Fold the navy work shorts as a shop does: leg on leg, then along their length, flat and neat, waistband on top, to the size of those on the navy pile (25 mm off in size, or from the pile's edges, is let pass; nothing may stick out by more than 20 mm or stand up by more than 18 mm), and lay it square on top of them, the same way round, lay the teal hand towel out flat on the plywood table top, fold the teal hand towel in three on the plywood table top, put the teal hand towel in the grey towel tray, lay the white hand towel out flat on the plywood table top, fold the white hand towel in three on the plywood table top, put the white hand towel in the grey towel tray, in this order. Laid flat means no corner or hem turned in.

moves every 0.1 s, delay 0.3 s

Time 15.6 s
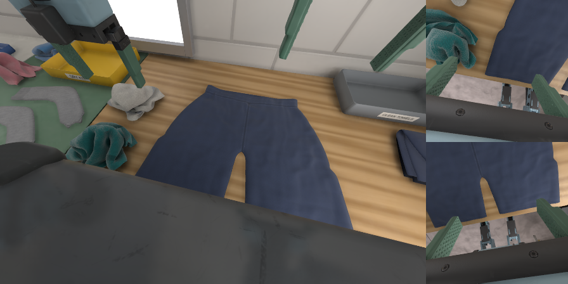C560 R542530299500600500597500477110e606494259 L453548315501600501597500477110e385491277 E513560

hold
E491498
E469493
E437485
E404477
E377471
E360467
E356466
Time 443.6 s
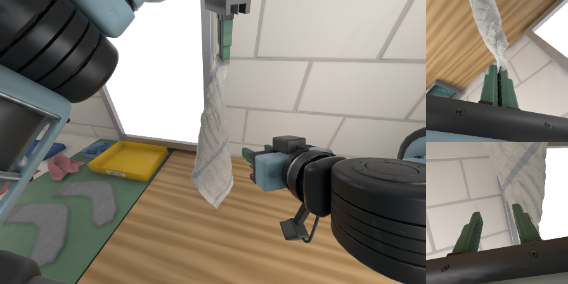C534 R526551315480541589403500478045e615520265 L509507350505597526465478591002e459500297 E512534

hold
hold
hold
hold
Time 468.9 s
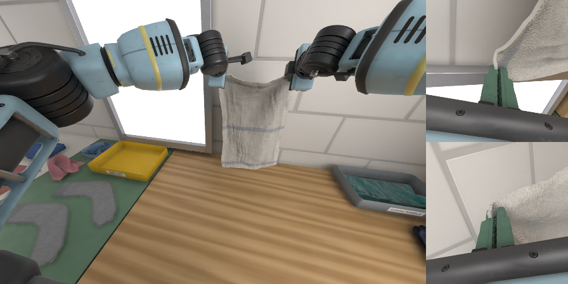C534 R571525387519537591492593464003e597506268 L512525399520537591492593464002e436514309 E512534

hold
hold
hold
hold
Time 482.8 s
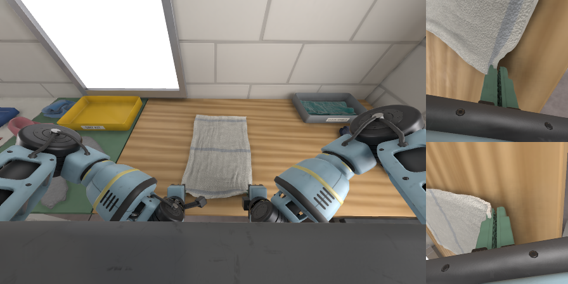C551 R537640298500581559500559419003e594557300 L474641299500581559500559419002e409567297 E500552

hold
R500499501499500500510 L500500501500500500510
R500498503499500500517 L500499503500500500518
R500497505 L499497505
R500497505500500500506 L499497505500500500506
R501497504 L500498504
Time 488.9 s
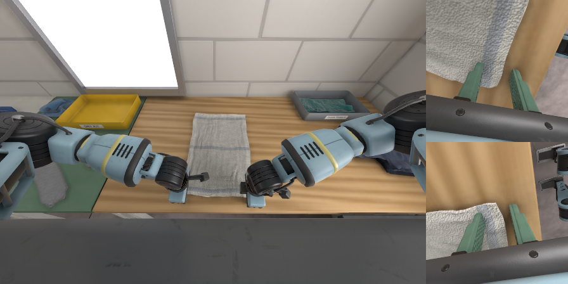C552 R536643294501600508495508401037e601548298 L476643298500600509495509401038e404559297 E500552

R501502504 L500502504
R501502504500500500495 L500502504500499500496
R501502504 L500502504
R500502503500501500496 L500502503500500500495
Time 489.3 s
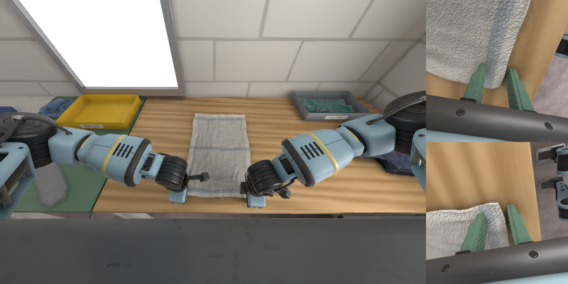C552 R536643294500600508495508400030e602548298 L476643298501600508494508401030e404559297 E500552

R500502503 L500502503
R500502502500500500496 L500502502500500500496
R501502503 L500502503
R501502502500500500495 L499503502500500500496
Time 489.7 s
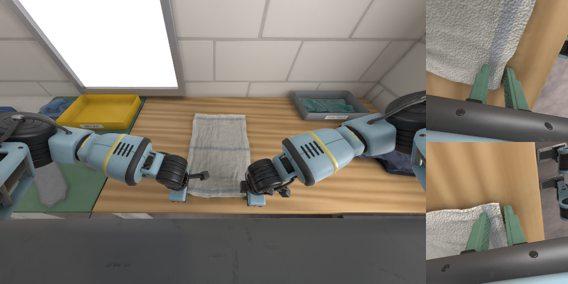C552 R536643295500600509494509401021e602548298 L476643299501600509495509401021e404559297 E500552

R501503503 L499503503
R501503502500500499494 L499502502499500500493
R501502504499500499494 L500502504499500501493
R501503504499500500500 L500503505
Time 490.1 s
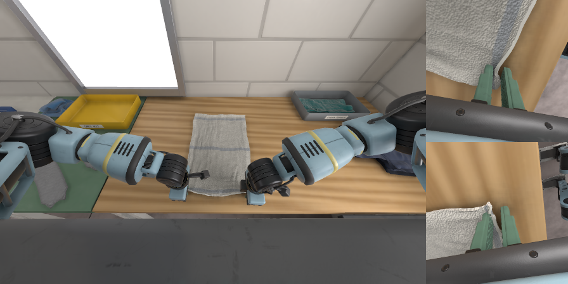C552 R536643296500600509494509401013e602547298 L476643300501600509495509401013e404559297 E500552

R501503504
L500502503
R501502502
hold
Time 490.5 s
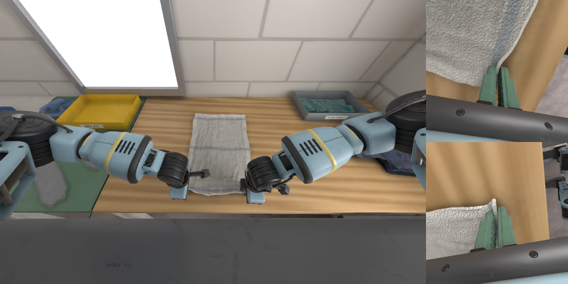C552 R536643297500600509495509401005e602547298 L476643301500600508494508401005e405558298 E500552

hold
hold
R500497501498500500500 L499498502499499500500
R500492502496500500500 L499493502497499499500
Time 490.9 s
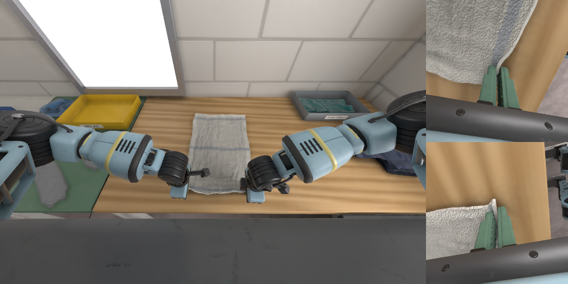C552 R536643297500600509494509401005e602547298 L476642302500600508494508401005e405558298 E500552

R500486503495500500500 L500487503495500500500
R501481504494500500500 L500482504493500500500
R501480505493500500500 L500480505492500500500
R500480506492500500500 L499480506492500500500
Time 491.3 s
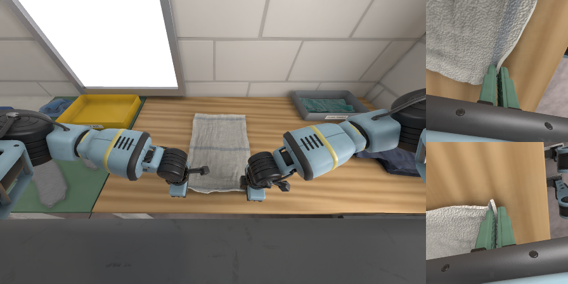C552 R536640297500600505495505400004e602546298 L476640302501600505495505400004e404557297 E500552

R500480506491500500500 L500481507492500501500
R501481507492500500500e500487499 L500481507492500501500
R501485506494500500500 L501485506494500501500
R500489505496500501500 L500490505496500500500
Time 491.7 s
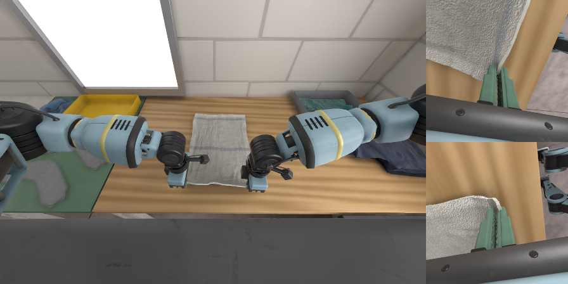C552 R536633300500600496495496400004e604540297 L476633304501600496495496400004e403553298 E500552

R500495502 L500495502
R500498500499500500500
R500500500
hold
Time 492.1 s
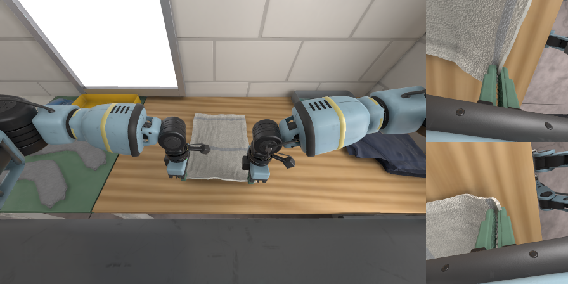C552 R537626302499599487494487401004e605536296 L476626307500599487495487401004e404550298 E500552

hold
hold
B504500500
B513499500
B527499500
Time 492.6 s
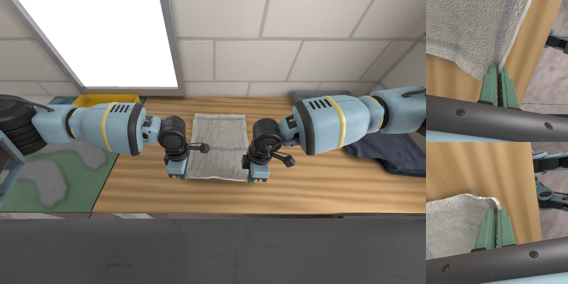C552 R537626302499599486494486401004e605536296 L476626307500599487495487401004e404549298 E500552

B541498500
B552498500
B559497501
B561497501
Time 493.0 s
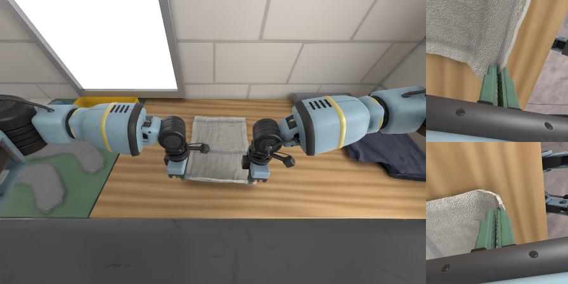C551 R536625303499599487495487401004e605536295 L476625307500599487495487401004e404550297 E500552

B560497500
B554497500
B546498500
B534499500
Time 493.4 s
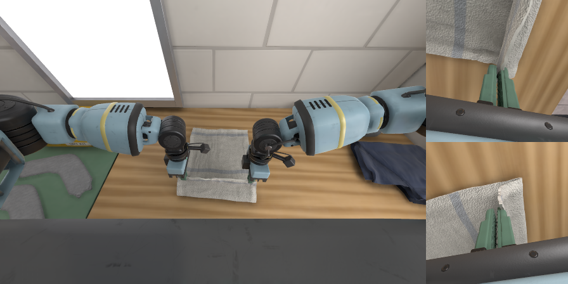C552 R537626302499599486494486401004e605536293 L476626307500599487495487401004e404549295 E500552

R500499497 B521499500
hold
hold
hold
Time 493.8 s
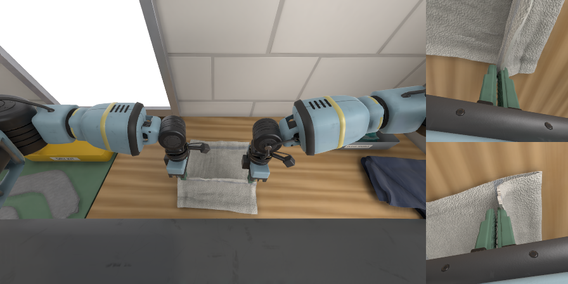C552 R536626302499599486495486401004e605536295 L476626306500599486495486401004e404549297 E500552

hold
hold
hold
hold
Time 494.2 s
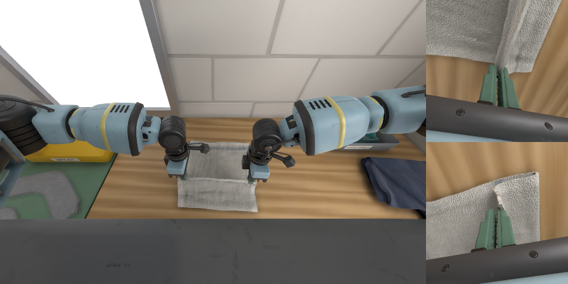C552 R537626302499599486495486401004e605536297 L476626307500599487495487401004e404550299 E500552

hold
hold
hold
hold
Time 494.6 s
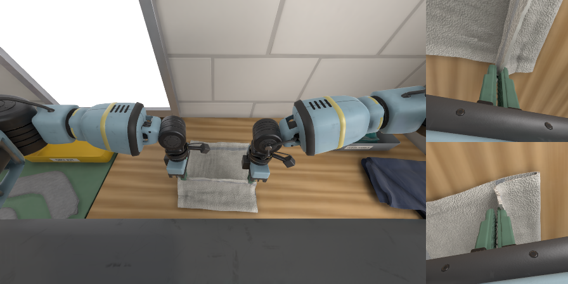C552 R537626302499599486494486401004e605536296 L476626307500599487495487401004e404549298 E500552

hold
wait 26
R501502503497500500500 L501502503497500500500
R501504507494500500500 L501504507494500500500
R501507511492500501500 L501507512492500501500
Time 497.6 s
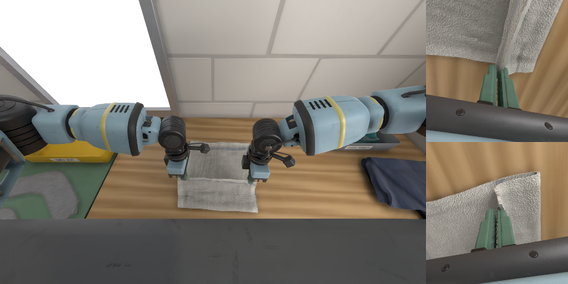C552 R537626302499599486494486401004e605536296 L476626307500599487495487401004e404549298 E500552

R501509513490500501500 L501508514490500501500
R502510513488500501495 L502510513488501501500
R502511511488500501500 L502511512488501501500
R501512510488500501500 L501512510488500502500
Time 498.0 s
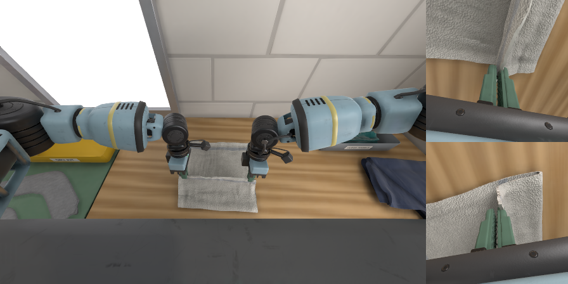C552 R537627305499598479494479402004e604539297 L476627309500598479495479402004e406551299 E500552

R501513509487500500500 L500513509487500502500
R501514508486500500500 L500514508487500501500
R501514506487500501500 L500514507487500501500
R500512504490500501500 L500512504489500501500
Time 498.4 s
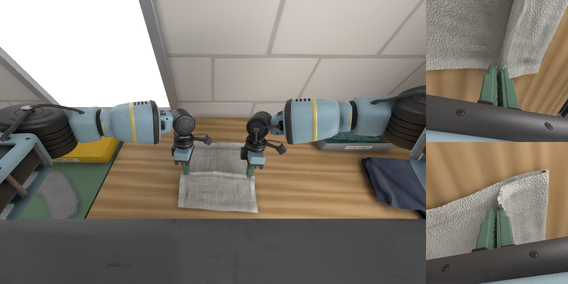C552 R537632310497593462495462408003e600546299 L477632314498592462495462408004e413557301 E500552

R500509502493500500500 L501509502493500500500
R500504501496500500500 L500504501497500500500
R500501500
hold
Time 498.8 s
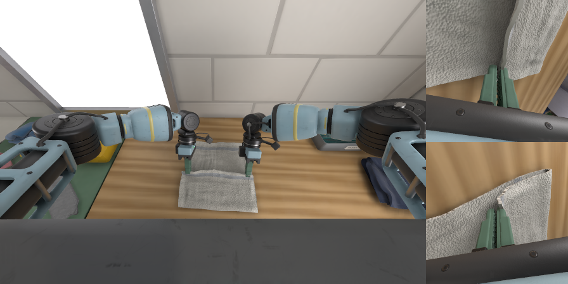C552 R538638312497584446495446416003e594555300 L477638317497583445495445417004e423564302 E500552

hold
hold
R500499499500500500510 L500500500500500500505
R500498498500500500518 L500499498500500500517
R500498497 L500498497
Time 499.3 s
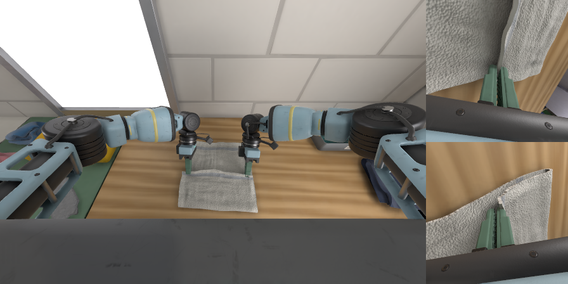C552 R538639313497582443495443418003e592556301 L477639317497582443495443418004e425565302 E500552

R500498496500499500505 L499497497500500500505
R500498497 L500497497
R500498498 L500498497
hold
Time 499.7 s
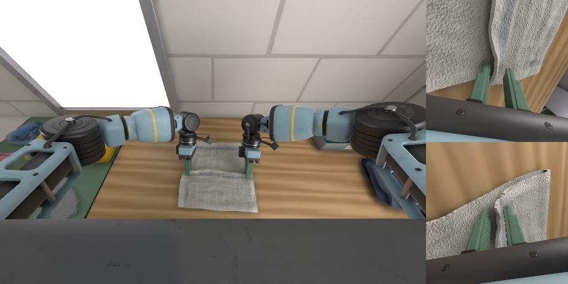C552 R538638312497582443495443418026e593556301 L477638317497582443495443418026e424565302 E500552

hold
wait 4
L500500499
hold
hold
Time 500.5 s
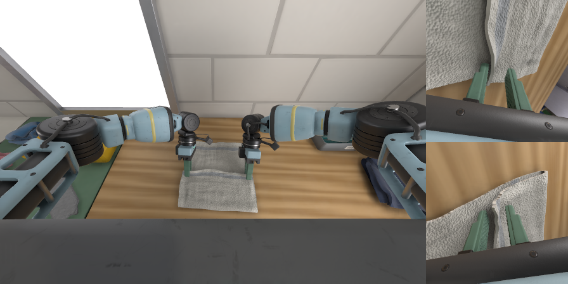C552 R538638311497582443496443418026e593555301 L477638316497582443495443418026e423565302 E500552

hold
R500500501503501499500 L500500502504500500500e498494501
R500500504507501499500 L500501505508500500500e494490501
R501500508512500499500 L501500509512500500500
R501501512515500499500 L501501512515500499500
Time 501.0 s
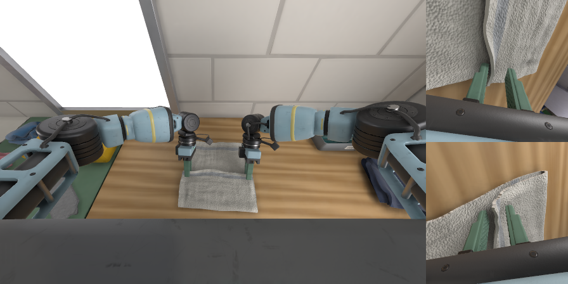C552 R538638311497582443496443418026e593555301 L477638315497582443495443418026e423565302 E500552

R500500516516500499500e506484499 L501500516516500499500
R501500519516500499500e504485500 L501500519516499499500
R501500521515500499500e502488500 L501500522515500499500
R502498523514500500505e502490500 L501498524514500499505
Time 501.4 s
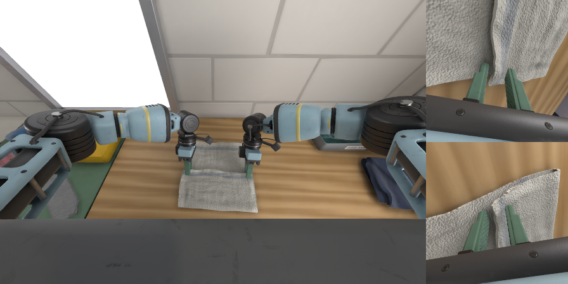C552 R538638313498589454495454411026e596551300 L477638318497589454495454411026e419561302 E500552

R502492525510500500500 L501492525510500499500
R502488525506500499505 L501489525506500500509
R501485527505500500500 L502486527505500500500
R501487526504500500500 L502486526504500500500
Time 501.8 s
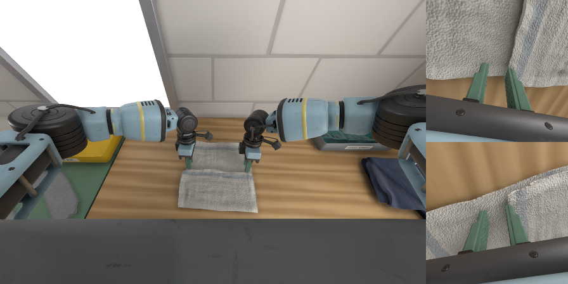C552 R538637323499597478494478403030e597546300 L478637328499598478495478403026e417557302 E500552

R502489526503500500500 L502488526503500500500e511492503
R502489527502500500504 L501490526502500500504
R502491527502500500500 L501492526502500500500
R502493527502500500500 L501493527502500500500
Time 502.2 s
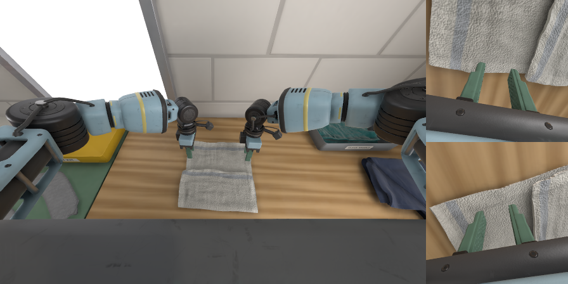C552 R539632334499599486494485401035e596543301 L478632339499599486495486401035e420554303 E500552

R502494527502500500500 L501493527502500500500
R503494527502500500503 L501494526502500500503
R502496522 L500496521502500500500
R501498515501500499500 L500498515502500500500
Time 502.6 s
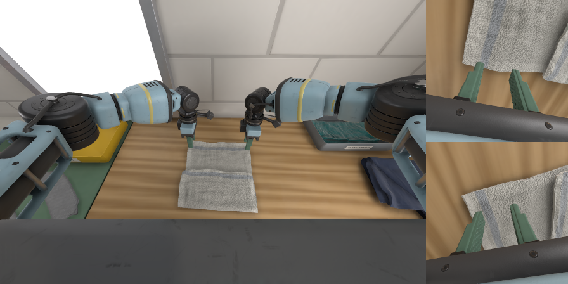C552 R540628346499599488494488401039e592543302 L479628350499599489495488401039e426553305 E500552

R501499508 L500499508
R501499502501500500500
R500500500
R500500500
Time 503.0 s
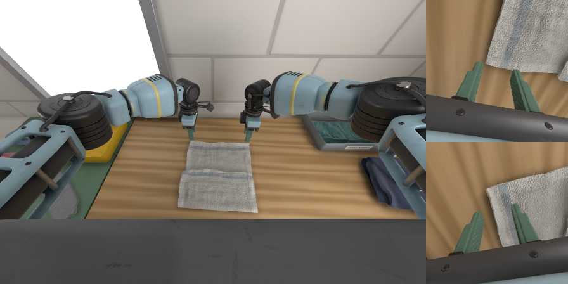C552 R541626355500600490494490401042e586545304 L479626359499600491495491401042e433554305 E500552

R500501500 L500501500
R500508500 L501508500
R500517499 L501516500
R501526499 L502526500
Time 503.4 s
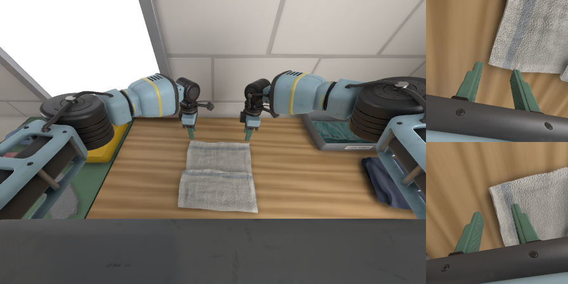C552 R541626356499600491494491401042e586545304 L479626360499600491495491401042e433554306 E500552

R501530499 L502529500500500499500e511514498
R500526498501500500500 L502526500e510512498
R500518499 L501517500
R500510499 L500511499
